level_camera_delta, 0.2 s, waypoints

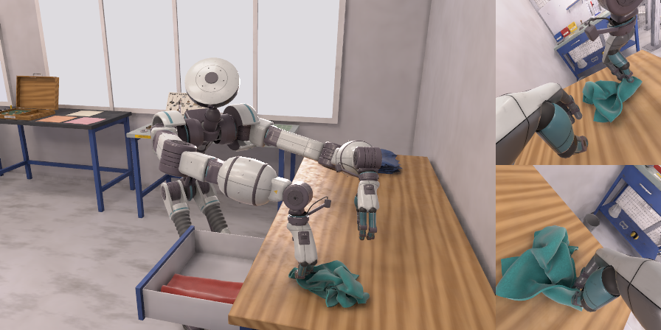R 175 729 1149, -4 91 40, 8 41 -91, 0, tips 21 44 154, 30 65 156, 5 64 155. L 388 646 1254, 0 100 0, 5 0 100, 39, tips 21 -28 153, 30 -87 154, 6 -87 154. Base. Camera 1587, 0 31 95, 100 0 0

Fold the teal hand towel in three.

R490470520480500498500t506540482i499474488m501488493 L501500500500500500499t500501500i500499500m500500500 B500500500
